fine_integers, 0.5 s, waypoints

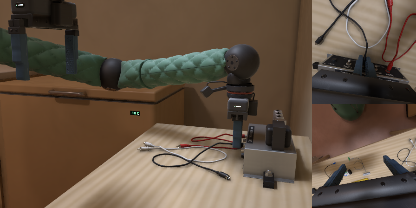R 632 111 246, 0 0 -100, 0 100 0, 110. L 905 484 42, 0 0 -100, -12 99 0, 10. Camera 1046 -325 297, -41 89 -19, 91 42 1
63211,11071,24624,-8,-31390,35,11000,90458,48408,4157,-1834,31315,46,1007

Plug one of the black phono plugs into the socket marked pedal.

63112,11100,24688,-26,-31385,38,11000,90246,48401,4274,-1836,31351,3,2407
